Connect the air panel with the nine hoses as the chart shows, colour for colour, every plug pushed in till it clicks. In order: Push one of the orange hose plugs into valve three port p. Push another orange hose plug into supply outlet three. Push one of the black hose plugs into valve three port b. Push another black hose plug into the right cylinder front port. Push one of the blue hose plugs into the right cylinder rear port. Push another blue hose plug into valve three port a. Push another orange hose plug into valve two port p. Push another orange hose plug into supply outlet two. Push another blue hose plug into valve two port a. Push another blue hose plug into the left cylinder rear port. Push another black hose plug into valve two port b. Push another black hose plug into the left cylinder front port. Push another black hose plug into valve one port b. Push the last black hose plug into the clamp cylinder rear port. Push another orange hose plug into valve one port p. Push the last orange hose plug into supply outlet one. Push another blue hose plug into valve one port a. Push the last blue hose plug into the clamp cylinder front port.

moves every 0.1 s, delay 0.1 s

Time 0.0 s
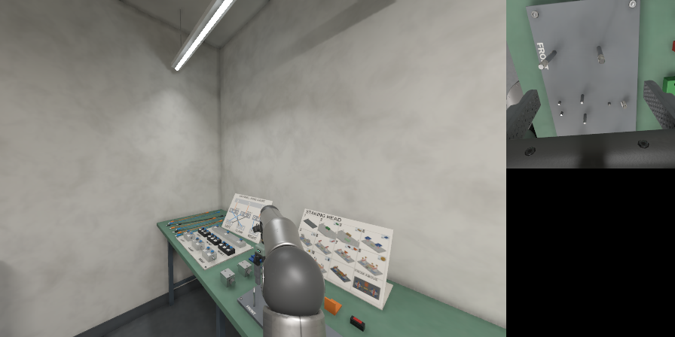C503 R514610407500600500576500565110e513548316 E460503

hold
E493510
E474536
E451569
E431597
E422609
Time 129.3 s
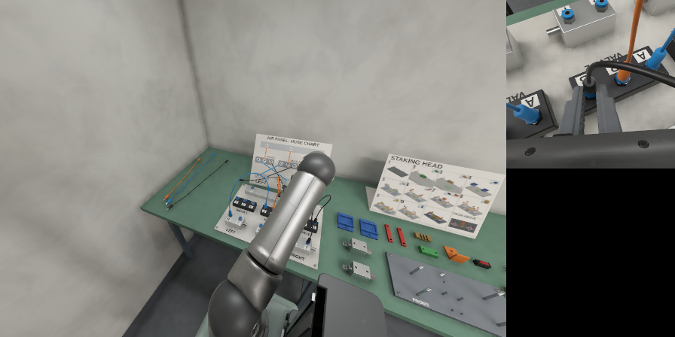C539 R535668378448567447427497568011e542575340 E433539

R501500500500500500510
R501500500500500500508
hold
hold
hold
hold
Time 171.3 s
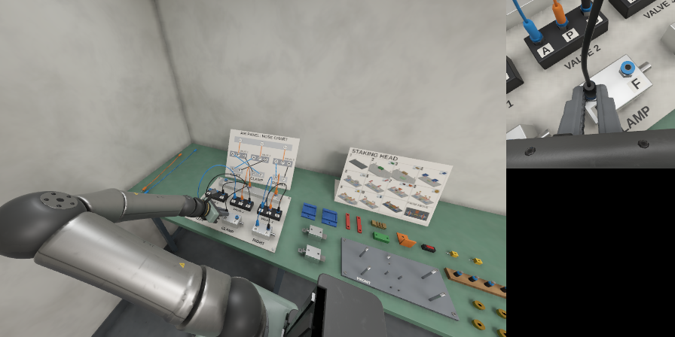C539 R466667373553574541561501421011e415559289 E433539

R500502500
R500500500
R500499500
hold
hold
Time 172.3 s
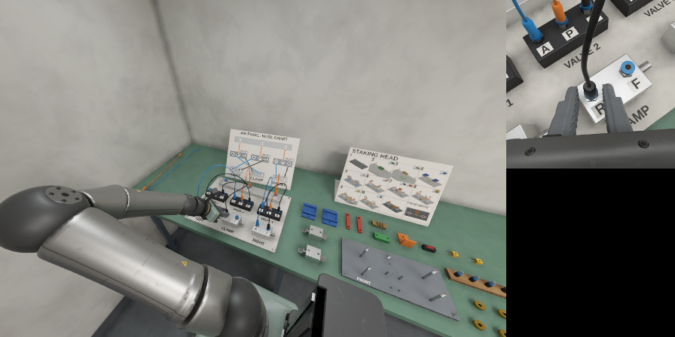C539 R467667373552576540561500421024e417557290 E433539

hold
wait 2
R497494497
R493486493500500500503
R490477485e515479476
R487471478500500500503e521475467
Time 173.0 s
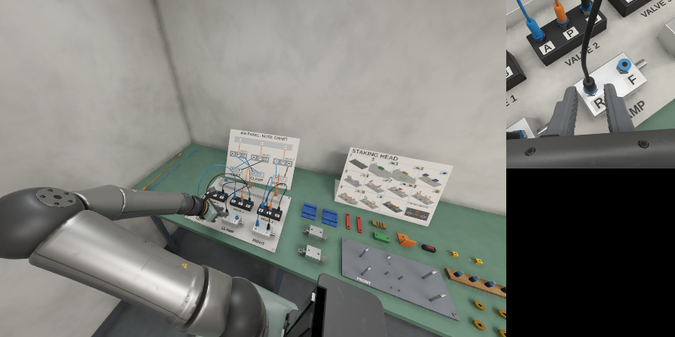C539 R464661369552576540561500421027e421552284 E433539

R490472474e521478464
R493477474e519483467
R496484479e515488474
R498491485e510493483
R500496493e504497492
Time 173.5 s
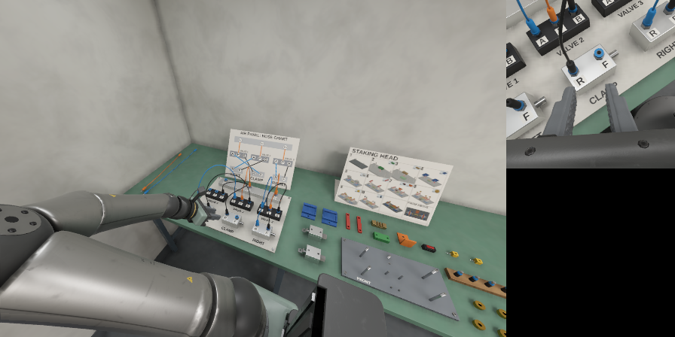C539 R460650357552576540561501421030e430543268 E433539

R500499498
hold
hold
hold
B508500500
B522500500
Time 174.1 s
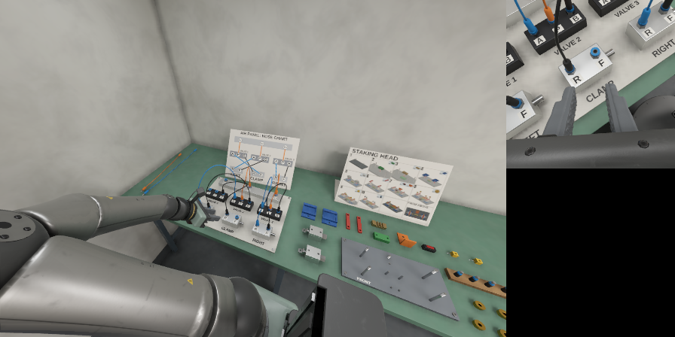C539 R460650357552576540561500421030e429543268 E433539

B536501500
B547501500
B554501500
B556502499
B553501499
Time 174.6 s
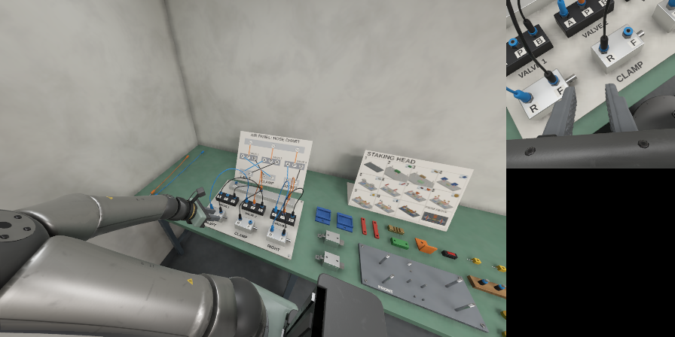C539 R460650356552576540561500421030e427543268 E433539

B546501500
B536501500
B522500500
B508500500
hold
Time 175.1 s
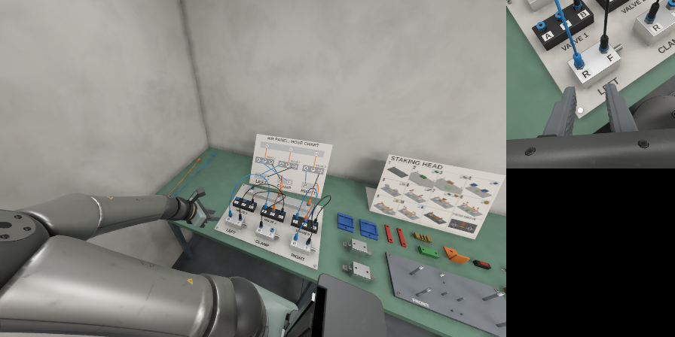C539 R460650356552576540561500421030e431543267 E433539

hold
hold
hold
R499500501
R492501506
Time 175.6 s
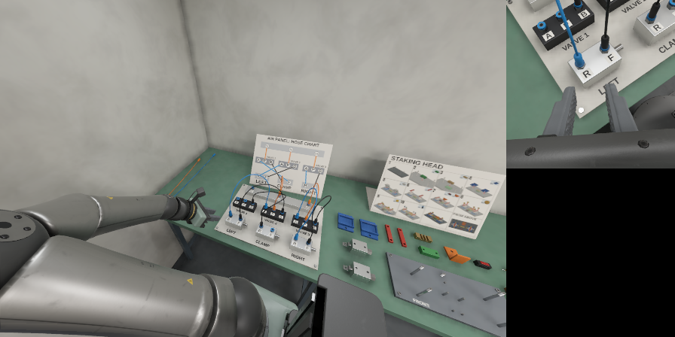C539 R460650357552576540561500421030e430543267 E433539

R483503513499499502500
R469505522495497506500
R459504529491496510500
R454503532489494513500
R452501532487493516500
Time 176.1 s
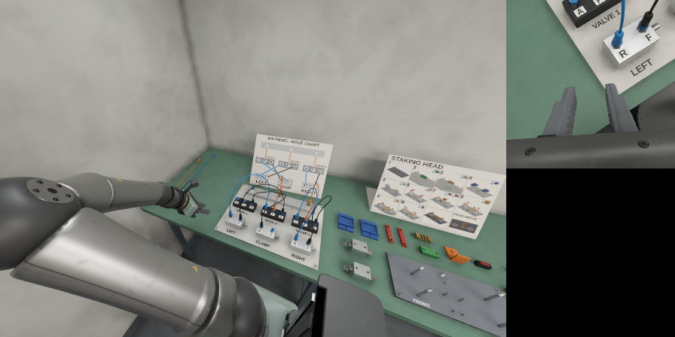C539 R442652369539586533566500425030e433541283 E433539

R452499532485493517500
R452497531484494517503
R452496529483496518500
R452495528482497519500
R452495528481498518500
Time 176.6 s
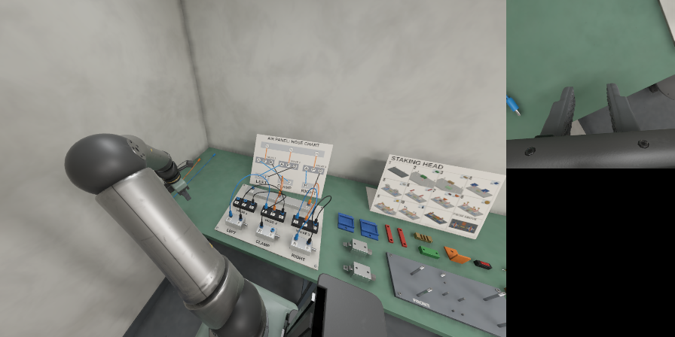C539 R415650386506600506572500431033e440545310 E433539

R452496527481499518500
R451501527482500518500
R451507528483500517500
R453515527484500516500
R457522525485500515500
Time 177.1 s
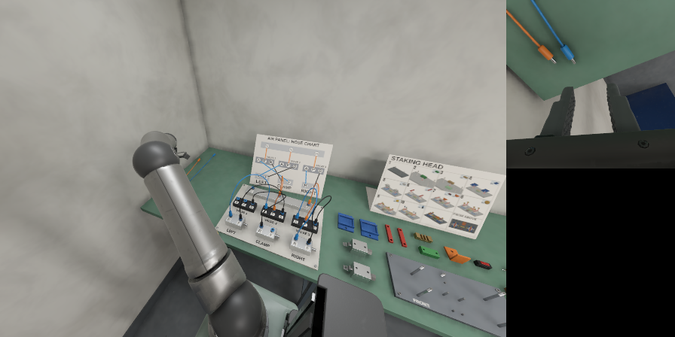C539 R389652402475593473573500431033e439569339 E433539

R465529520487500513500
R472534515489500510500
R483530509493500507500
R493523503496501504500
R498512500
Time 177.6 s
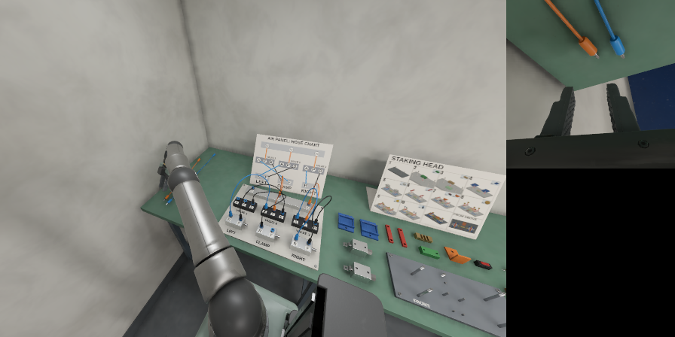C539 R376666409461582458573500431033e440601354 E433539

hold
hold
hold
R499505500499500501497
R499509500499501502495
R500516500498502502500
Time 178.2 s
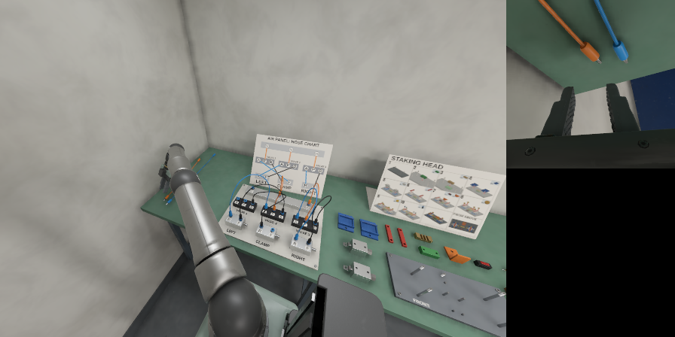C539 R376669409459581458572500431028e441603355 E433539

R500520500498502502500
R500523501
R500520500
R500514500
R500509500
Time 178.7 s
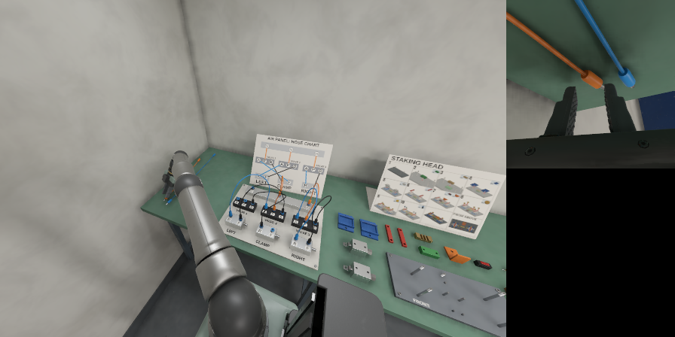C539 R376679409457579457571500429028e441610356 E433539

R500504500
hold
R500500500500500500472
hold
hold
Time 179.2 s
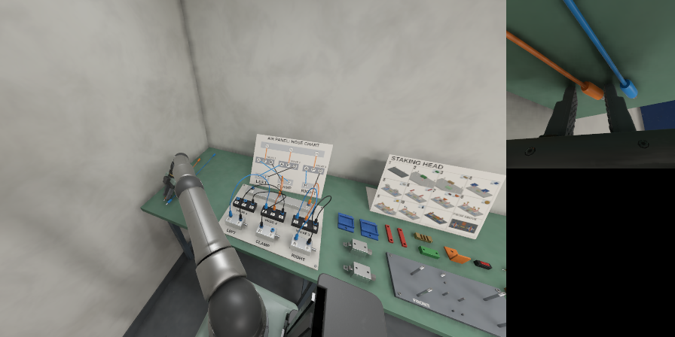C539 R376681409457579457571500429012e441611356 E433539

hold
hold
hold
R500491499
R502480498501500498500
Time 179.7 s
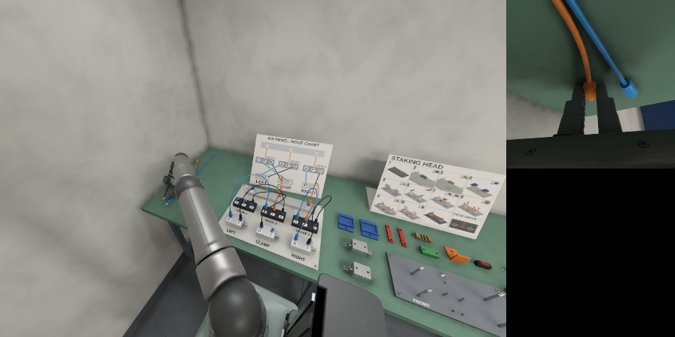C539 R376679409457579457571500429011e441609356 E433539

R506468495507500493500
R511461491512500488500
R518457487515499485500
R523461485517499483500
R527464483518500481500
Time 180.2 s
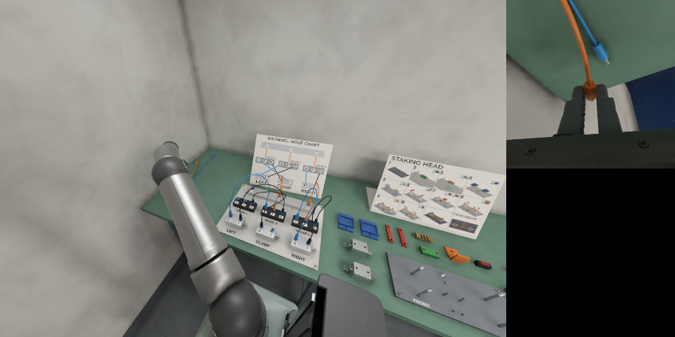C539 R384659403476594477571501430011e436575340 E433539

R530467483519501480500
R534471485520503480500
R537475486520505479500
R540478487519507478500
R542482489518509478500
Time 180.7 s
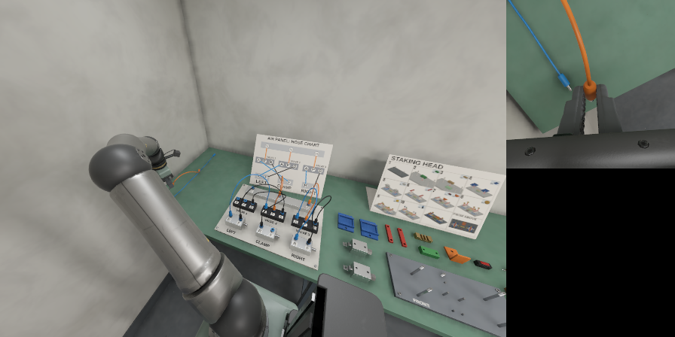C539 R403644395514598513566501425011e431552311 E433539

R546486492517510478500e481497460
R548490494516511477500
R549494496514512477500
R551497498513513478500
R553500500512514479500
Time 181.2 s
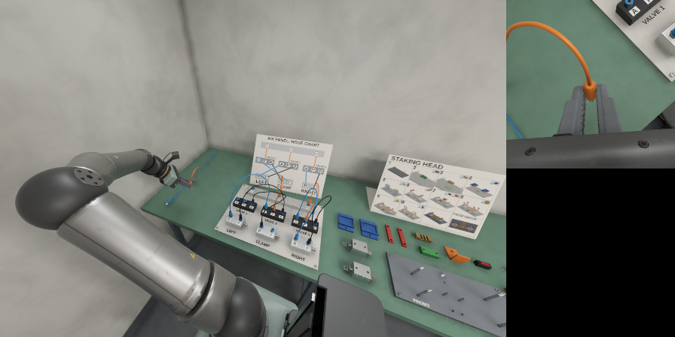C539 R430639391555578530548500412011e420555294 E433539

R553503501509515480500
R553507502506516486500
R554511503503516492500
R553515504501515496500
R552519505500515499500
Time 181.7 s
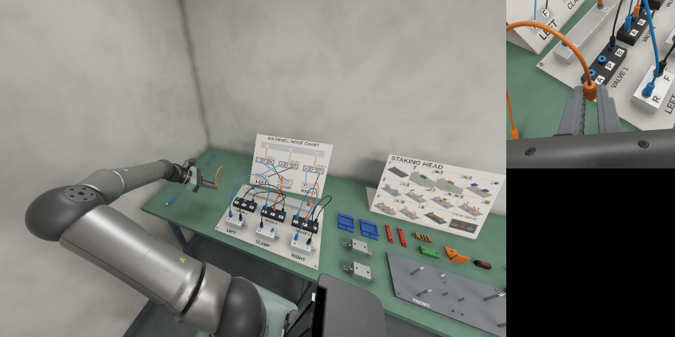C539 R460644392578560517520500402011e413568302 E433539

R550522505500514500500
R548524505500513500500
R541527504500510500500
R533528504500508500500
R521523502500505500500
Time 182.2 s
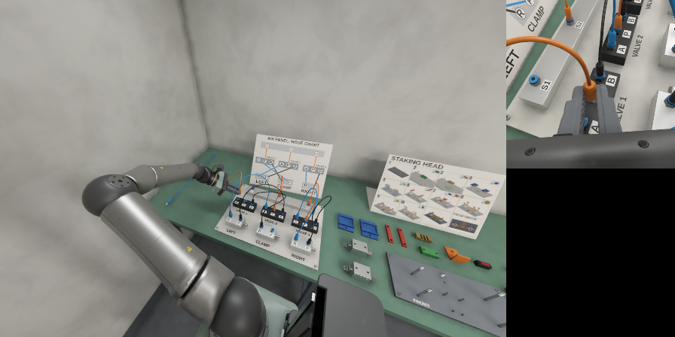C539 R485658395580560498498500400011e416577321 E433539

R511516501500502500500
R504508499
hold
hold
hold
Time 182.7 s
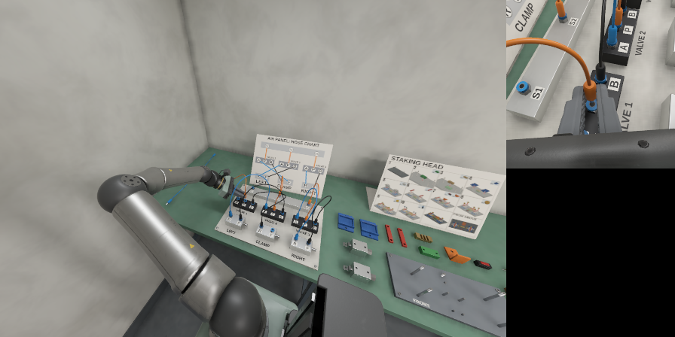C539 R488662395580560497496500400011e416580323 E433539

R500500500
R500501500
R500504500
R500507501
R500507501
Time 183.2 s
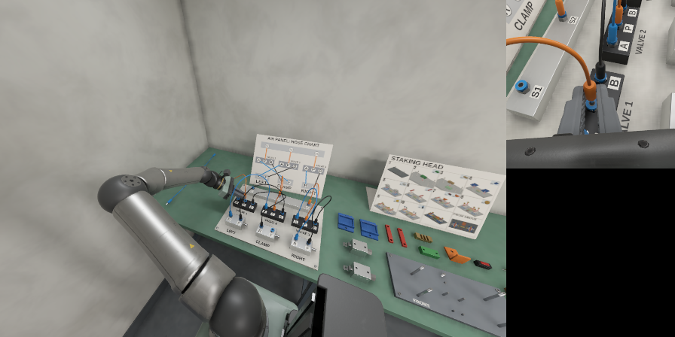C539 R488664395580560497496500400011e416581324 E433539

R500506500
R500507499
R500509500
R500511500
R500513500
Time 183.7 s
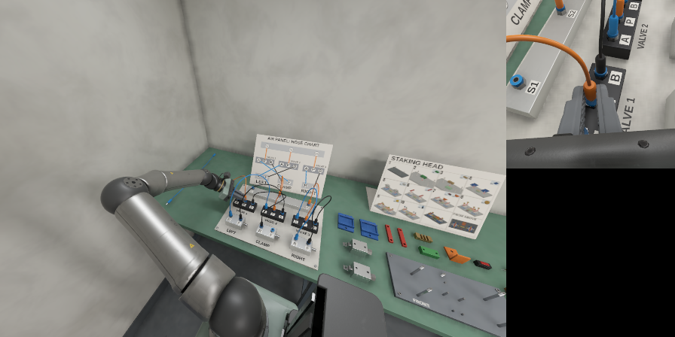C539 R488668395581559497496500400011e415584325 E433539

R500514500
R501517500
R501516500500500503500
hold
R500512500
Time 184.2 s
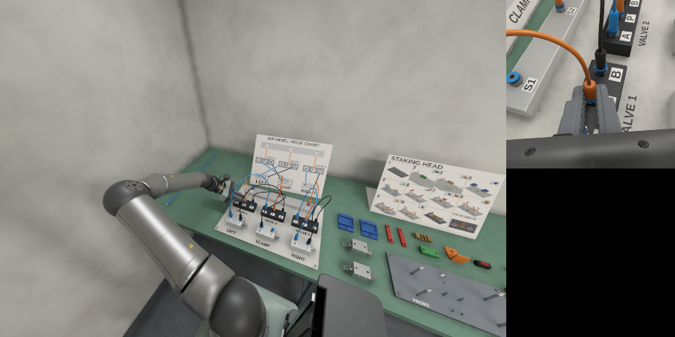C539 R488669395582557497496501400011e414587326 E433539

hold
R500511500
R500507500
R500503500
R500501500
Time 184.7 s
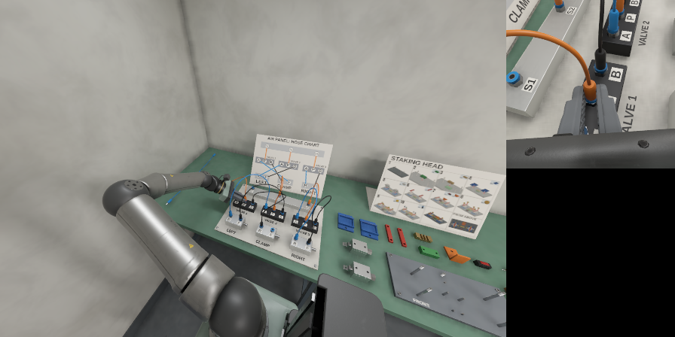C539 R488669395581558497496500400011e415586325 E433539

R500499500
hold
hold
R500500500500500500513
R500501500
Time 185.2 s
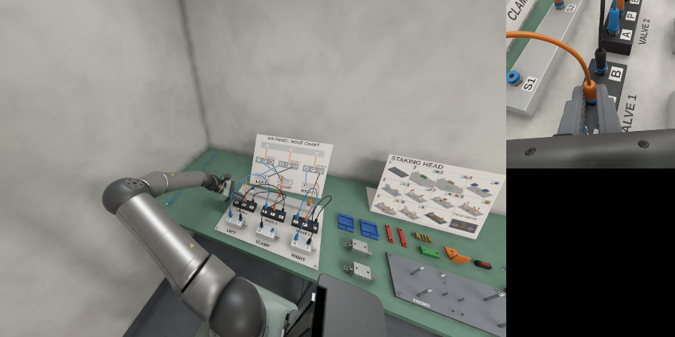C539 R488669395580559497496500400024e415585325 E433539

hold
hold
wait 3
R494491500e502491497
R487481500500500500503
R479468499500502500500
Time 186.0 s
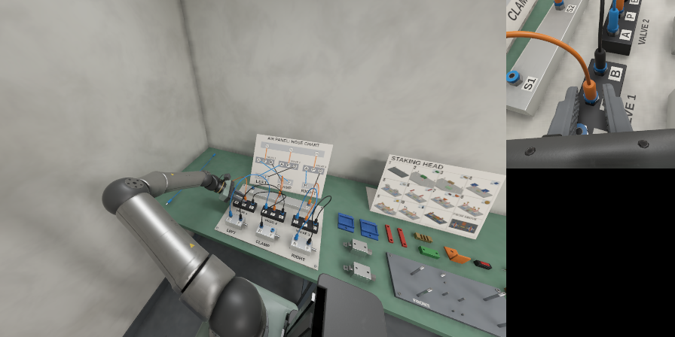C539 R486667395580560497496500400024e416582324 E433539

R473457498500504501507
R471451496501508506500
R472450498501511511504
R476452506502512516500
R477457515504513520504
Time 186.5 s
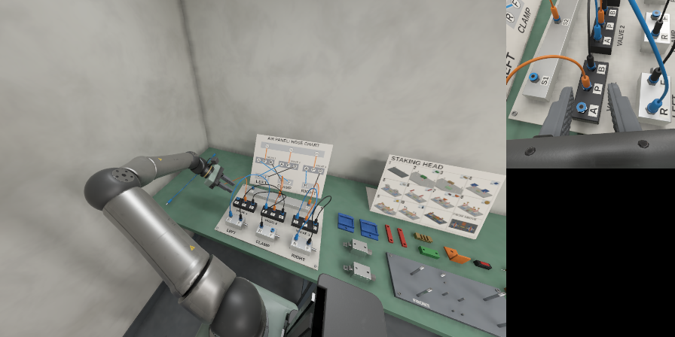C539 R471642394571569488483501402035e423565318 E433539

R476462522506514523500
R474468528507513524504
R472476534509513523500
R470485539510513523500
R468500543511512523500
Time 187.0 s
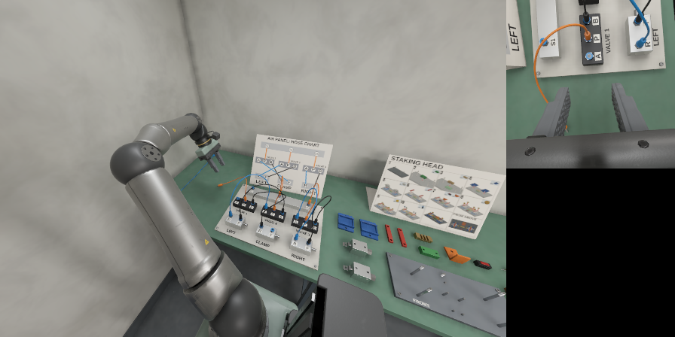C539 R456624409532594486458501409043e439558329 E433539

R469514544511512522500
R473527537510510518500
R480533528509508514500
R488530517507506509500
R495524508504503505500
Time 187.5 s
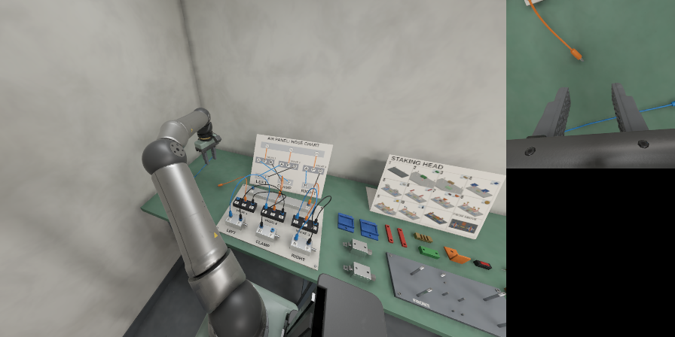C539 R443634428498600501442500418043e443564338 E433539

R499513502
R500505501
hold
hold
R502504501502496502497
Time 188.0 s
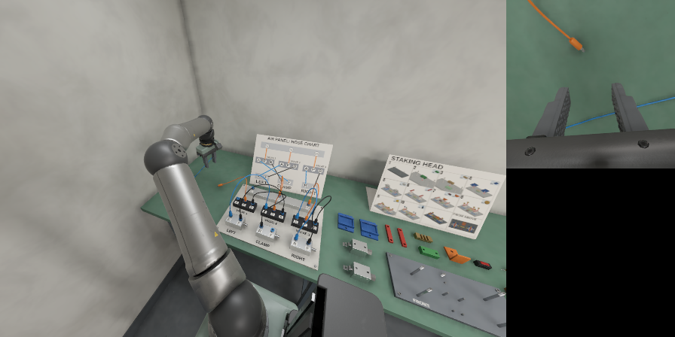C539 R442639429496600503441500419043e443564338 E433539

R505509502504491505492
R508516503505485509500
R510522504506480512495
R511526504505479514500
R511528504504479514495
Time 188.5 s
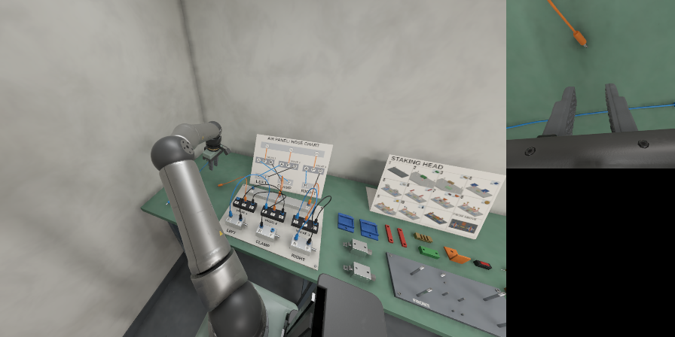C539 R446647431479597508464500407030e452561341 E433539

R512532504504479513500
R510534503503481512500
R507537502501485510500
R503539501500489508500
R498538500500494504500
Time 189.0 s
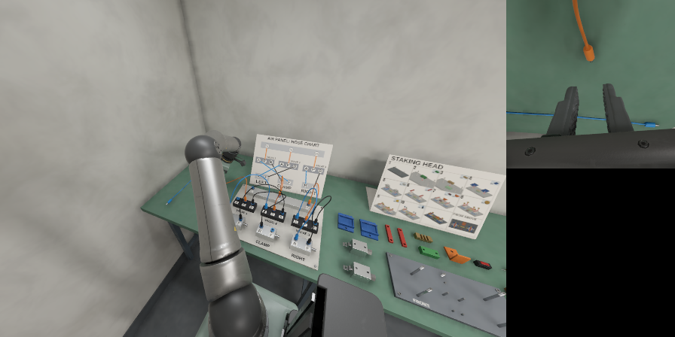C539 R451666432456590501498500400025e466572354 E433539

R494534500500498501500
R493525500
R496516500
R498507500
R499502500500500500475
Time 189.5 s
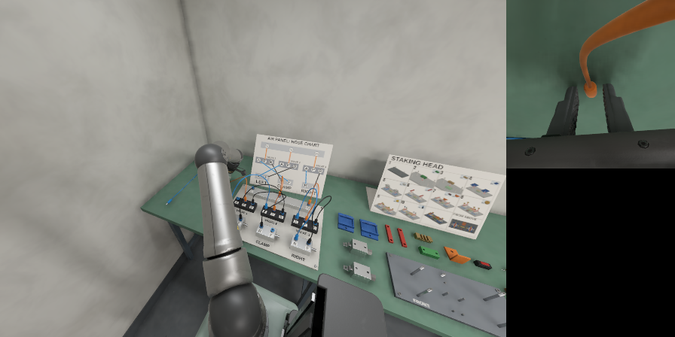C539 R448680432454589499501500400025e465579357 E433539

hold
hold
hold
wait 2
R500491500
R502479499500500497500e493489492
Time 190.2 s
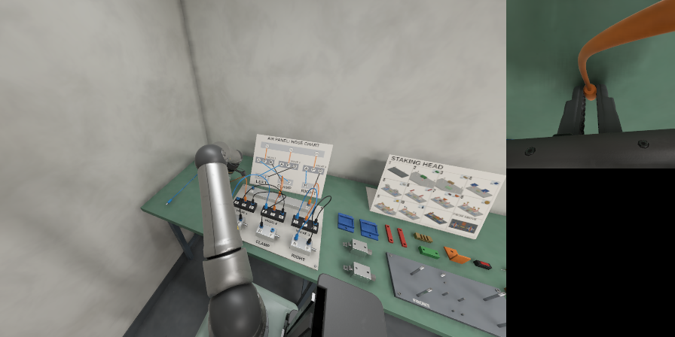C539 R448680432454589499501500400011e465578357 E433539

R507466498500501490500e483480484
R513459497500502482500
R521457494500502476500
R528461492500502473500
R535467491499502472500
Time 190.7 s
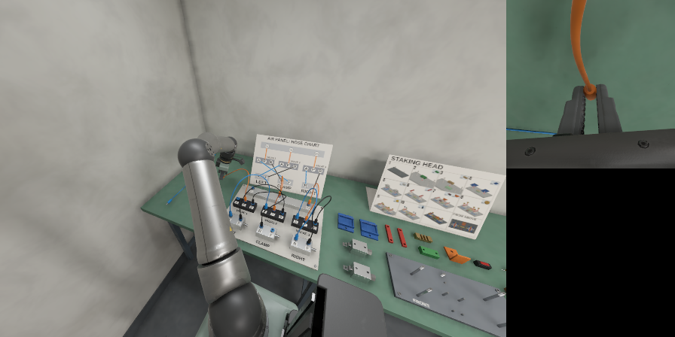C539 R455660430481598501499500400011e453567346 E433539

R541475489499502471500
R546485488499502471500
R549494486499501471500
R550504487499501471500
R548511487499501472500
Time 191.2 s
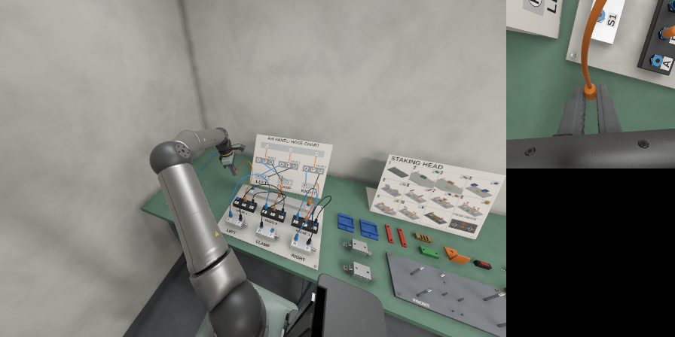C539 R479651423534594499496501400011e440569340 E433539

R542519490499500475500
R533524493499499480500
R521523496499500488500
R511518498499500494500
R506510499
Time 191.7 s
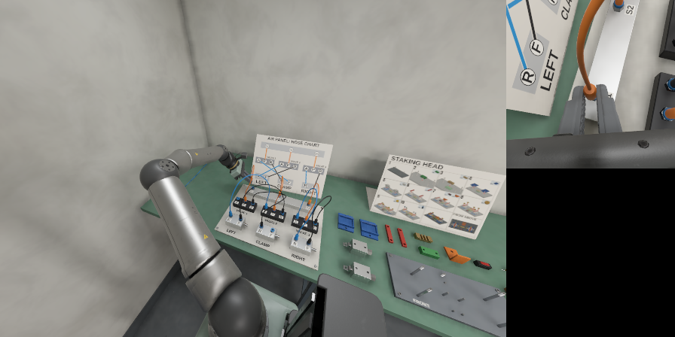C539 R497661419565576497495500400011e431584342 E433539

hold
hold
hold
R499504499
R500507499
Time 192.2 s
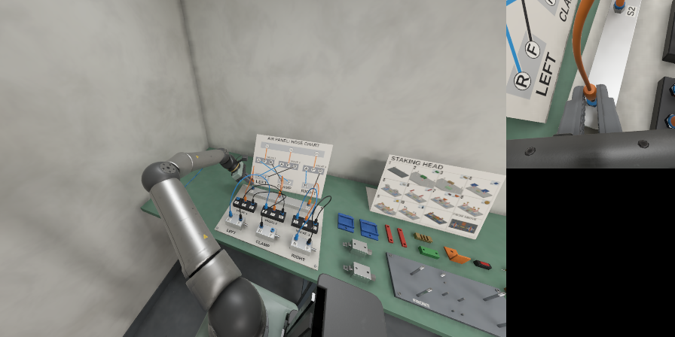C539 R498663419566575497496500400011e431584342 E433539

R500508500
R500507500
R500507500
R500509500
R500511500
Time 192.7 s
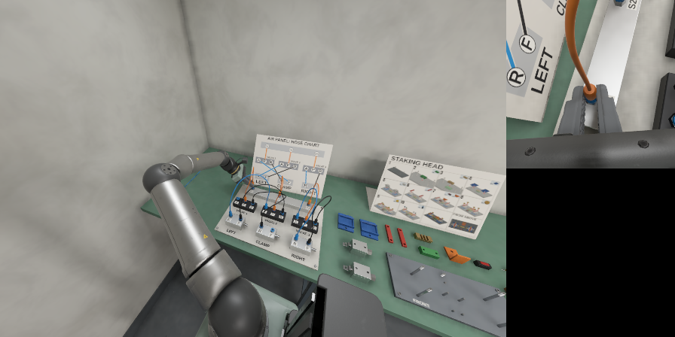C539 R498667419566575497496500400011e431587343 E433539

R499514500
R499517500
R500521500
R500521500500500502500
hold
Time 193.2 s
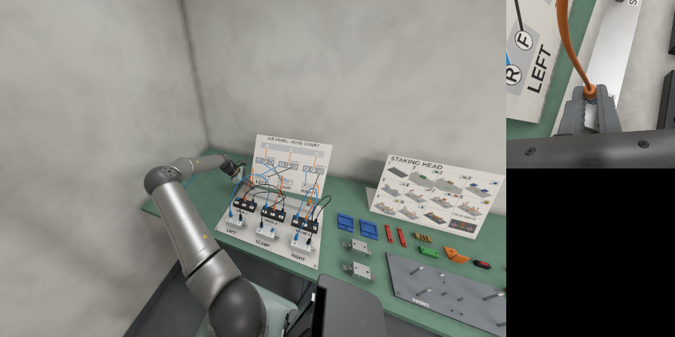C539 R498670420568574497495500400012e430590344 E433539

hold
R499509500
R499503500
R499500500
R499499500
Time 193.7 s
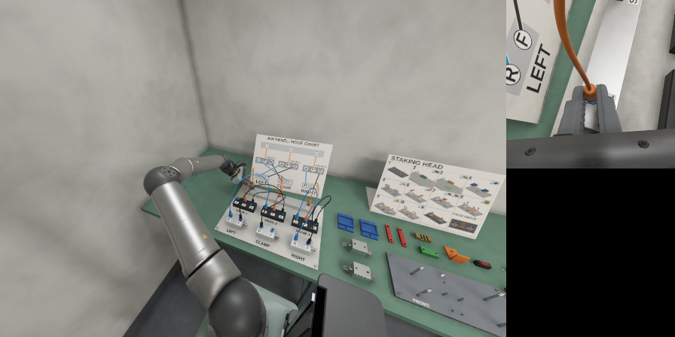C539 R498670419567574497496500400011e430589343 E433539

hold
hold
R499500500500500501513
R499501500
hold
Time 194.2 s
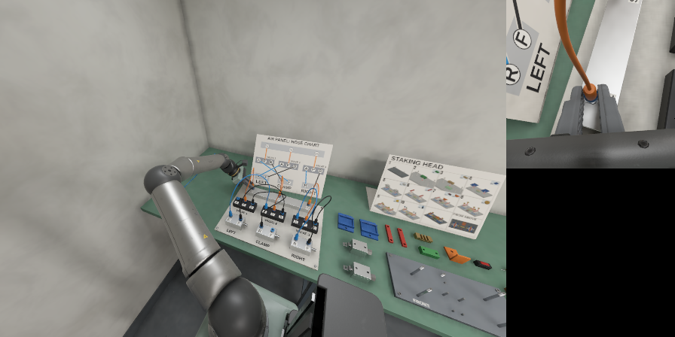C539 R498670419566575497496500400024e430588343 E433539

hold
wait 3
R494492499
R487482498
R478471492
R470465485
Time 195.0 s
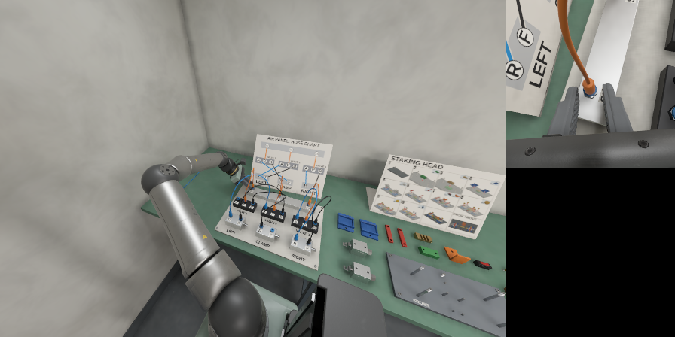C539 R494665418565576497496500400024e428584339 E433539

R464463476
R462465471500500499503
R461470466
R460474464500500501500e483482458
R456477467500501504500e490481461
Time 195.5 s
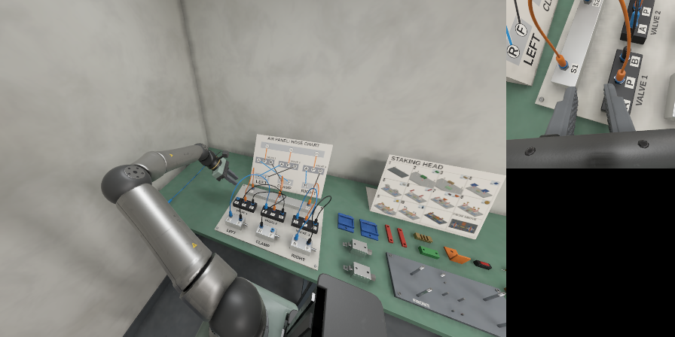C539 R473646403566575498496501400027e418570317 E433539

R451480473500500508500e499477468
R449485485499498516500e509473479
R447490496499497522503e518473491
R449496508499493525500e523476501
R451500515499489526500
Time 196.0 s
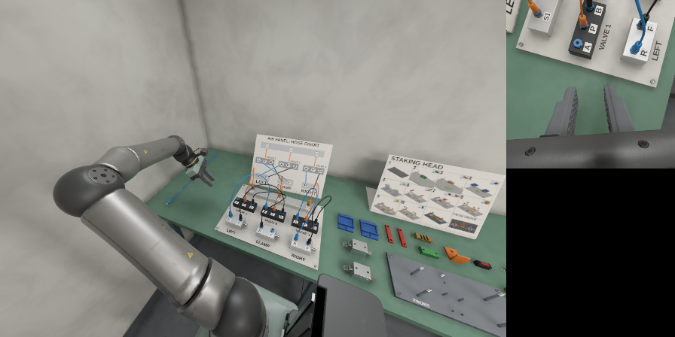C539 R445637394543591500500500400030e424556307 E433539

R454504518498487526500
R456508519497486527500
R459511519495485527500
R461512517494484526504
R462515515492484525500
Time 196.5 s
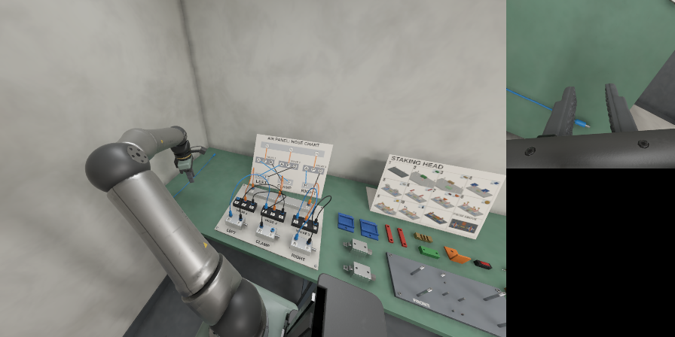C539 R421640403495600498527499404032e436554320 E433539

R463518512491484525500
R465521510490484524500
R465522508488484523500
R465526506487484522500
R467529504487485520500
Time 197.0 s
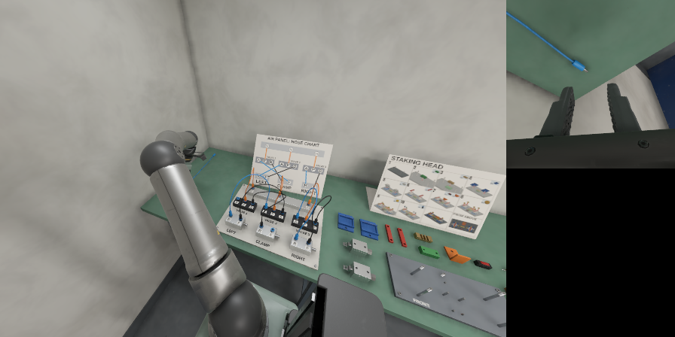C539 R400651407458586471555499417034e443572344 E433539

R472531501487487517500
R478531499488489514500
R486526498492493510500
R493519498496497505500
R497509499
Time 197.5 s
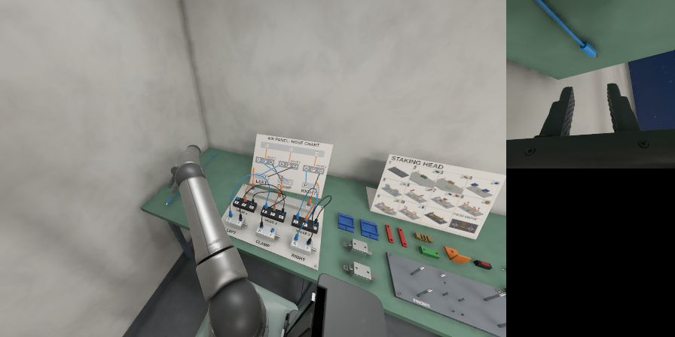C539 R388666407447565446571500430034e446600357 E433539

hold
R500500500
hold
R500501500500500500495
R499504498
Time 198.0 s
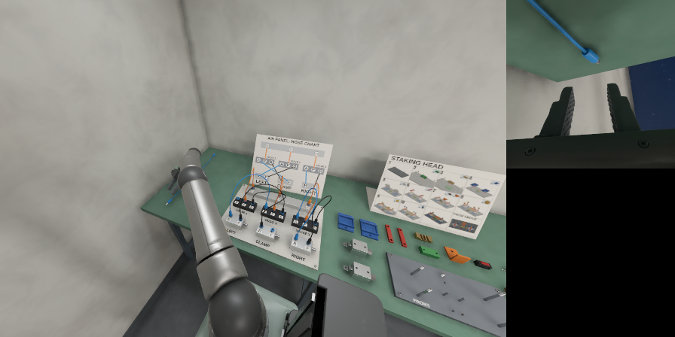C539 R387667407447565445571500430031e446600357 E433539

R497509496500500500496
R494515494
R493520493500501500500
R493521493
R494519493
